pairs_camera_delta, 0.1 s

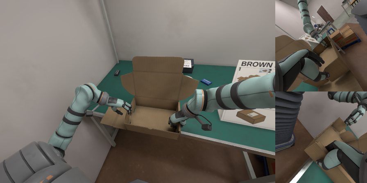R 196 173 511, 32 71 63, -92 8 37, 4, tips 11 33 103, 16 49 104, 4 50 101. L -64 108 535, 36 67 65, -93 25 26, 28, tips 12 -19 104, 18 -60 106, 4 -60 105. Base. Head 34 35. Camera 1312, -11 -72 -69

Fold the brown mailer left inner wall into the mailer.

R: position x=+0 y=+0 z=+1 rotation rx=+0.0 ry=+0.1 rz=-0.3 grip=-4 thumb thumb_x=+6 thumb_y=+32 thumb_z=-20 index index_x=+0 index_y=-18 index_z=-8 middle middle_x=+0 middle_y=-13 middle_z=-7 | L: position x=-34 y=-3 z=-11 rotation rx=+1.3 ry=+0.1 rz=-8.3 grip=+32 thumb thumb_x=+0 thumb_y=+18 thumb_z=+0 index index_x=+0 index_y=-17 index_z=-1 middle middle_x=+0 middle_y=-19 middle_z=+0 | base forward=+0 left=+0 turn_left=+0.0 | head pan=-0.1 tilt=+0.0
